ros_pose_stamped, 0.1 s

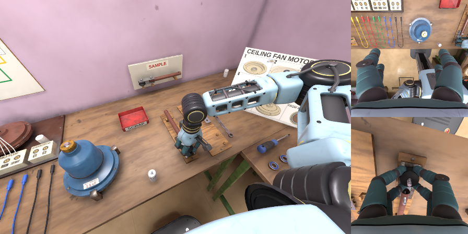R 352 -197 33, -1 0 -100, -22 97 1, 12, tips 19 -14 130, 19 14 130, -19 11 130, -19 -12 130. L 412 241 459, 0 0 -100, 0 -100 0, 112, tips 19 66 131, 19 -66 131, -19 -66 131, -19 66 131. Base. Head -25 47. Camera 125 -34 516, 62 -29 -73, -42 -91 0
right_pose: {position: {x: 0.3525, y: -0.1970, z: 0.0330}, orientation: {x: 0.112, y: -0.994, z: -0.003, w: 0.003}}
right_gripper: {position: 0.0121}
right_thumb: {thumb_x: 0.0191, thumb_y: -0.0138, thumb_z: 0.1302}
right_index: {index_x: 0.0186, index_y: 0.0145, index_z: 0.1305}
right_middle: {middle_x: -0.0186, middle_y: 0.0115, middle_z: 0.1299}
right_ring: {ring_x: -0.0186, ring_y: -0.0115, ring_z: 0.1298}
left_pose: {position: {x: 0.4119, y: 0.2405, z: 0.4592}, orientation: {x: 1.000, y: 0.000, z: -0.001, w: 0.000}}
left_gripper: {position: 0.1117}
left_thumb: {thumb_x: 0.0186, thumb_y: 0.0661, thumb_z: 0.1310}
left_index: {index_x: 0.0186, index_y: -0.0661, index_z: 0.1310}
left_middle: {middle_x: -0.0186, middle_y: -0.0661, middle_z: 0.1310}
left_ring: {ring_x: -0.0186, ring_y: 0.0661, ring_z: 0.1310}
base: {forward: 0.0000, left: 0.0000, turn_left: 0.000}
head: {pan: -0.436, tilt: 0.821}

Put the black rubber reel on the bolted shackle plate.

right_pose: {position: {x: 0.3525, y: -0.1970, z: 0.0324}, orientation: {x: 0.112, y: -0.994, z: -0.003, w: 0.003}}
right_gripper: {position: 0.0182}
right_thumb: {thumb_x: 0.0191, thumb_y: -0.0178, thumb_z: 0.1302}
right_index: {index_x: 0.0186, index_y: 0.0185, index_z: 0.1305}
right_middle: {middle_x: -0.0186, middle_y: 0.0155, middle_z: 0.1299}
right_ring: {ring_x: -0.0186, ring_y: -0.0165, ring_z: 0.1299}
left_pose: {position: {x: 0.4121, y: 0.2404, z: 0.4592}, orientation: {x: 1.000, y: 0.000, z: 0.000, w: 0.000}}
base: {forward: 0.0001, left: 0.0000, turn_left: 0.000}
